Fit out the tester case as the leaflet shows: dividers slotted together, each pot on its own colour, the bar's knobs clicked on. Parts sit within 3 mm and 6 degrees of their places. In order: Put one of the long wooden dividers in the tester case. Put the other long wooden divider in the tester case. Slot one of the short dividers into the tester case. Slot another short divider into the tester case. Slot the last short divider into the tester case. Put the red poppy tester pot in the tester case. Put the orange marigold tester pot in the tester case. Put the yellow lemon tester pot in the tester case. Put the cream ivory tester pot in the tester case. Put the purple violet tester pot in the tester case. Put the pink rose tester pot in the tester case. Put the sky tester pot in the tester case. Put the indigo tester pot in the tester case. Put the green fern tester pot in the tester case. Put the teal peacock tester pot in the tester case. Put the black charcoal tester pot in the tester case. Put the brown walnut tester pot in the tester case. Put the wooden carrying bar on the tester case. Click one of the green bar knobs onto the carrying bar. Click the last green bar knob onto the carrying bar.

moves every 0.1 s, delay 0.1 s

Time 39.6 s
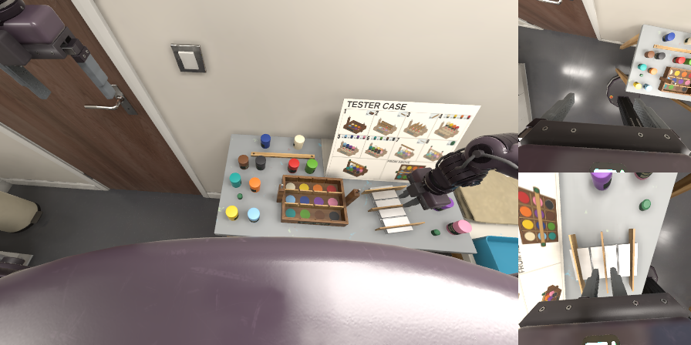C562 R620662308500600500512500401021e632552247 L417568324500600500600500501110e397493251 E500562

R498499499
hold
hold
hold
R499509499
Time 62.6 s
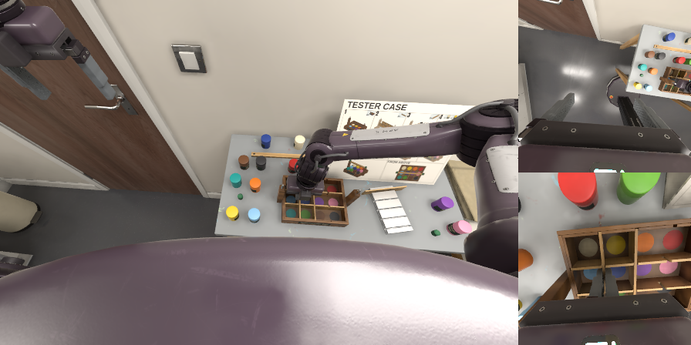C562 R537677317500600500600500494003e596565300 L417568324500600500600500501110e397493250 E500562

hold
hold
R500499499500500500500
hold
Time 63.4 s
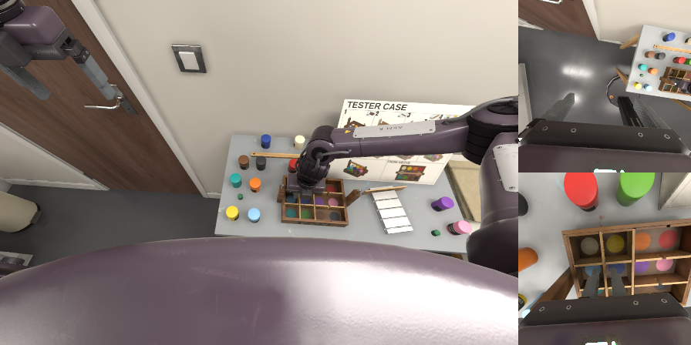C562 R537672316500600500600500494020e597564300 L417568324500600500600500501110e397493250 E500562

R512453500500501500500
R520457500500503500500
R525467501500507500500
R525478502499513500500
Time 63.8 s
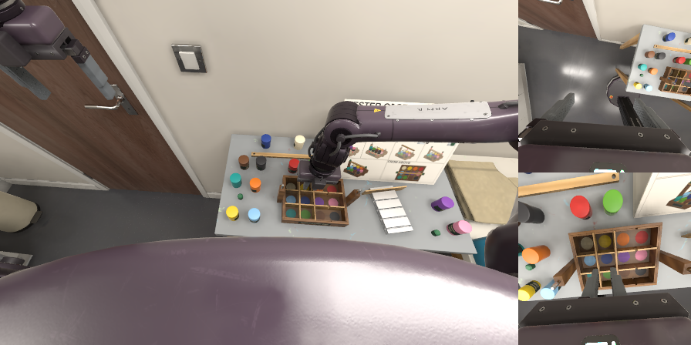C562 R544653317500600501599500490020e605553296 L417568324500600500600500501110e397493250 E500562

R526487501499517500500
R527491501500518500500
R530494502500518500500
R533497502500518500500
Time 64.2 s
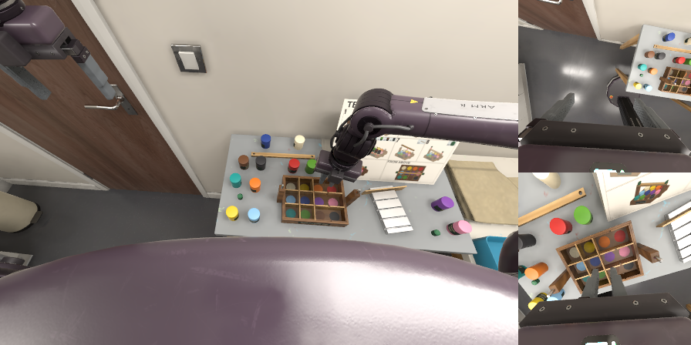C562 R555647318500600500594501465020e614550287 L417568324500600500600500501110e397493250 E500562

R536499502500518499500
R537501502500518499500
R537502502500518500500e513498480
R538502503500518500500
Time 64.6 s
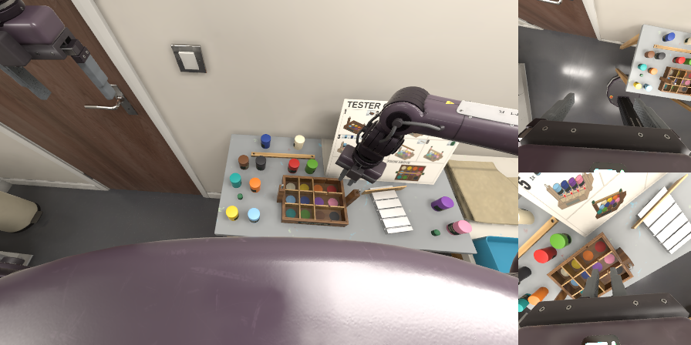C562 R571647320500600500580500440020e622550277 L417568324500600500600500501110e397493251 E500562

R537501503500518500500
R537502502500519500500
R537502502500519500500
R537501502500518500500
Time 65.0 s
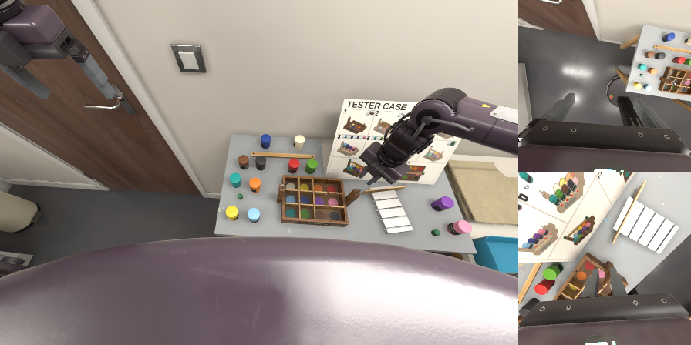C562 R588648322500600500560500420020e626550267 L417568324500600500600500501110e397493251 E500562

R537501502501518499500
R537502502501518499500
R536502503500518500500
R535503503500518500500
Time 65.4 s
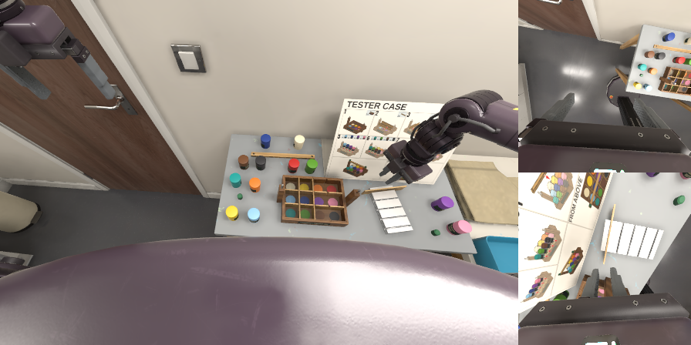C562 R604650323500600500535500406020e629550260 L417568324500600500600500501110e397493251 E500562

R531509502500516500500
R525519501500512500500
R516524501500507499500e497502511
R507521500500503499500
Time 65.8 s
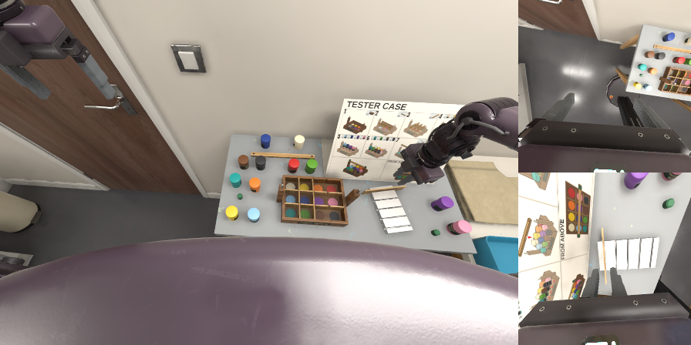C562 R617656324499600500514500401020e629552259 L417568324500600500600500501110e397493251 E500562

R501514500
R499508498
hold
hold
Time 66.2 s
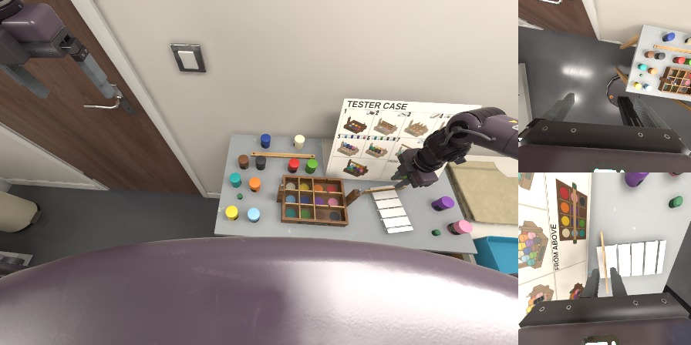C562 R618661325500600500512500401020e628552262 L417567324500600500600500501110e397492250 E500562

R499499499
hold
hold
hold
hold
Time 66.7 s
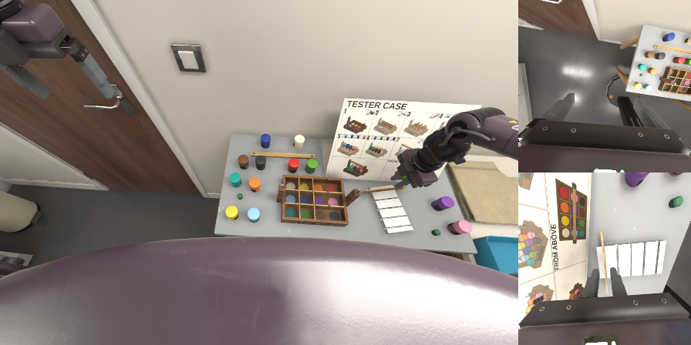C562 R618662325500600500512500401020e628552262 L417567324500600500600500501110e397492251 E500562

R498499498
hold
hold
hold
R499509499
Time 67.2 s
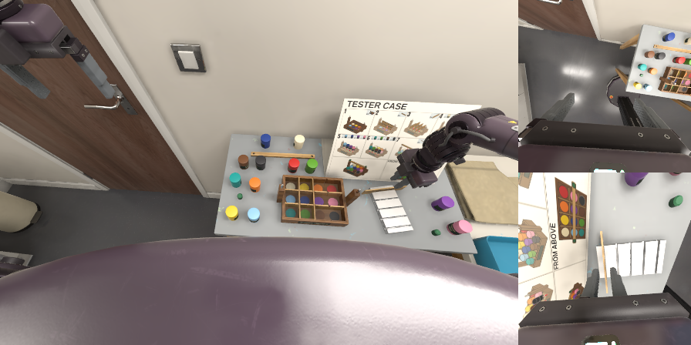C562 R618662325500600500512500401020e628552262 L417567324500600500600500501110e397492251 E500562

R499519500
R499525500
R499526500501499500500
R499523499
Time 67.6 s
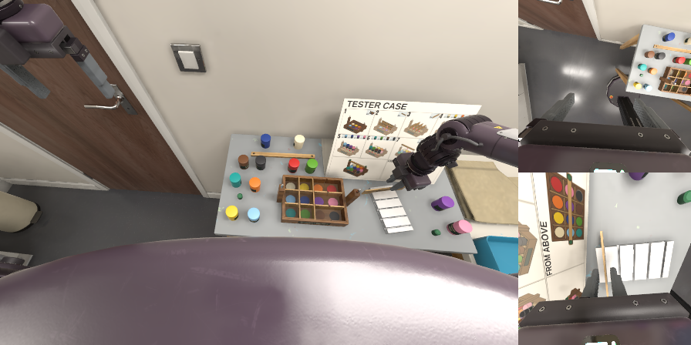C562 R618669325500600500512500401020e627555266 L417567324500600500600500501110e397492251 E500562

R500517499
R500508499
R499501499
hold
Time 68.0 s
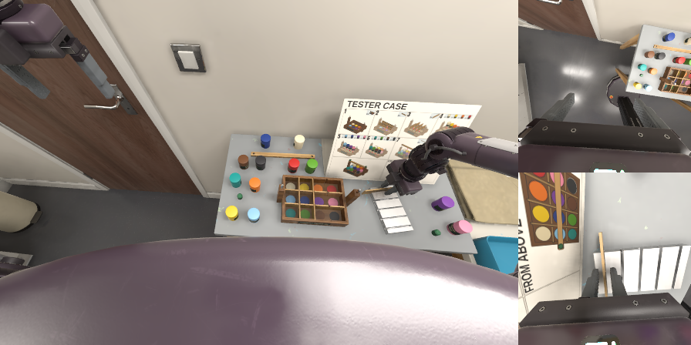C562 R618677325500600500513500401020e625558269 L417567324500600500600500501110e397492250 E500562

hold
hold
hold
R499499499500500500480
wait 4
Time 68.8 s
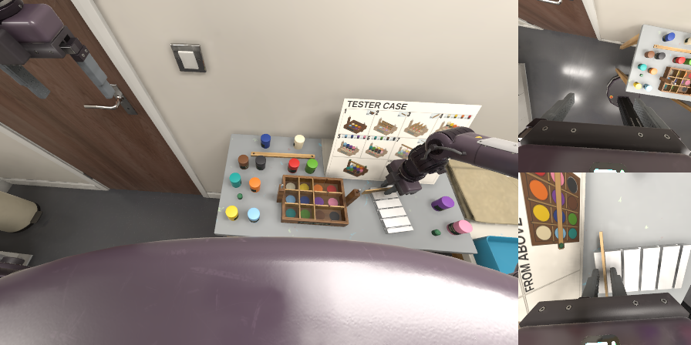C562 R618677325500600500513500401012e625558269 L417567324500600500600500501110e397492251 E500562

hold
R500494499
R500486499
R499475499
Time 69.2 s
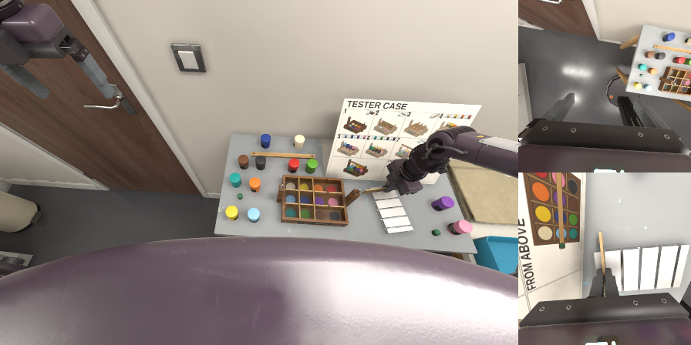C562 R618675325500600500513500401003e625557268 L417567324500600500600500501110e397492250 E500562

R498466499
R487467501
R469474505
R456482507e494496516
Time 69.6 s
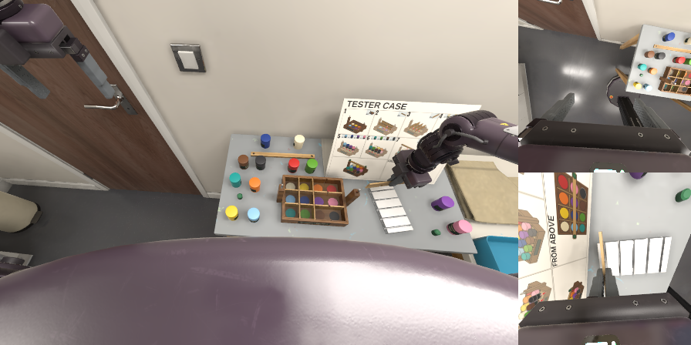C562 R614662326500600501513501401003e627553264 L417567324500600500600500501110e397493251 E500562

R450488508e491497522
R452491505500499500500e490499523
R457493499500496500500e492500517
R467494495500492500500e494500512
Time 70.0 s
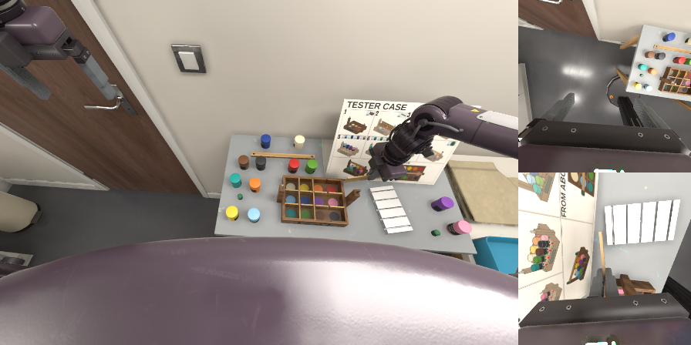C562 R593658328500600500515500401003e625552270 L417568324500600500600500501110e397493250 E500562

R479496495501487500500e496499508
R486497496501483499500
R488497496501482499500
R488498495501482499500
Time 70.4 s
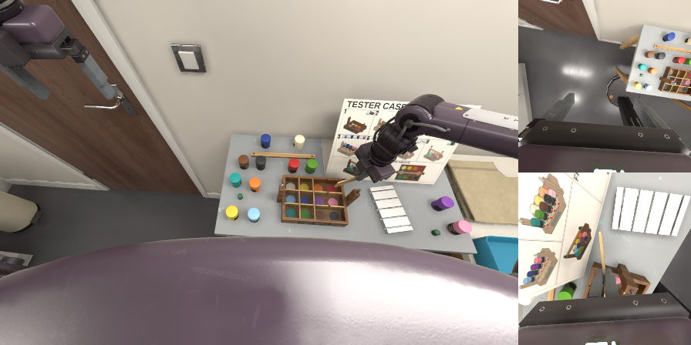C562 R584656327501600502536501407003e623552274 L417568324500600500600500501110e397493251 E500562

R488498495502482499500
R487497494502482499500
R488497493501483499500
R488497493501483499500
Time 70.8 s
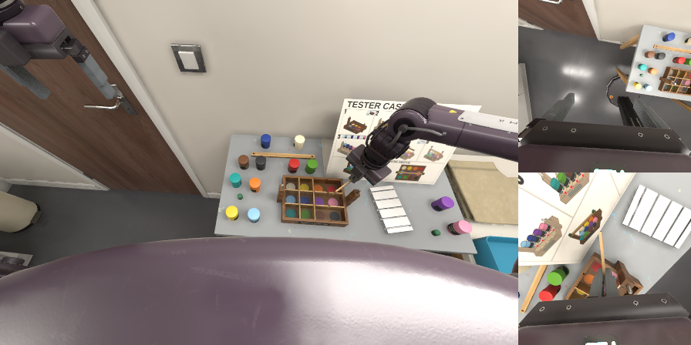C562 R579655325502600504560502420003e623552274 L417568324500600500600500501110e397493251 E500562

R488497493501482499500
R488498493501482499500
R488498492501482499500
R488497491501482499500e499496504
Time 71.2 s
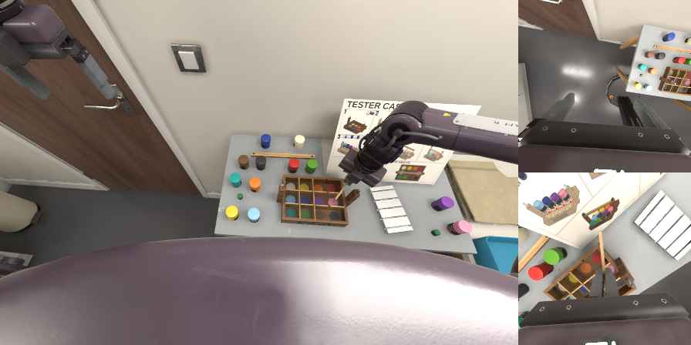C562 R573654322502600506580502440003e622551275 L417568324500600500600500501110e397493251 E500562

R489497492501483499500
R489498492501483499500
R489499492501482499500
R490500494502482499500
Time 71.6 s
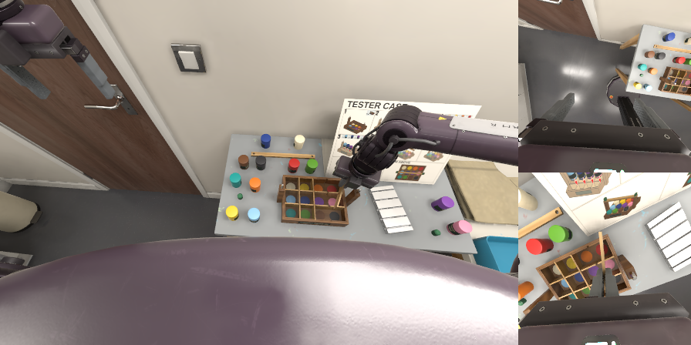C562 R568654319502600508593501464003e622550276 L417568324500600500600500501110e397493251 E500562

R491501494501482499500
R491506494501485499500
R490513493501488499500
R492517494501492500500
